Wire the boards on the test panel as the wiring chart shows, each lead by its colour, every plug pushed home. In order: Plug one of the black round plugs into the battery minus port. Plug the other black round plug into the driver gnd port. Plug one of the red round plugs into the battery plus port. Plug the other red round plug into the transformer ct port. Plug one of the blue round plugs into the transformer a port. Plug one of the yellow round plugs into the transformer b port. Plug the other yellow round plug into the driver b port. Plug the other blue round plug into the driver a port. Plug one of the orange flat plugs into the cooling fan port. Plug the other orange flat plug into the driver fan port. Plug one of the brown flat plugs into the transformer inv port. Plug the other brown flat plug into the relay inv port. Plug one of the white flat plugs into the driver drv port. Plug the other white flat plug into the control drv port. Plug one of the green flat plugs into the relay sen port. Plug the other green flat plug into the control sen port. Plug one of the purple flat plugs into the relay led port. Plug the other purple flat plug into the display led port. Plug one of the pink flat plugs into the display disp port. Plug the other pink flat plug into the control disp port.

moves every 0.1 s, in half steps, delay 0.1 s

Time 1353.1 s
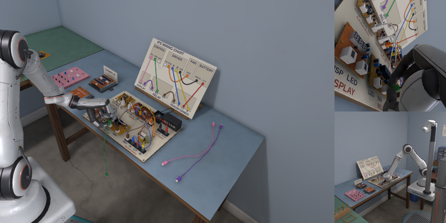C542 R453719459555578468576471558000t521553653i526580656m509564589r486561580l469559572e399590398

R500496497
Rt509523488i505478486m500500499r499501499
Rt506518491i504481488l500501499
Rt506520490i505479487
Rt506523488i505477485
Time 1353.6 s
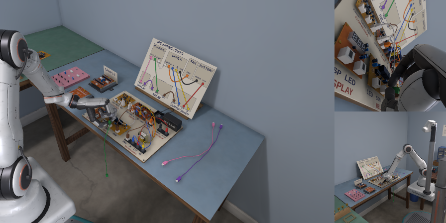C542 R453718459555578468576471558000t525554654i526579656m509564589r485561579l469559572e399590398

Rt506524486i506476484l501499500
Ri505477484
Ri505479486
hold
hold
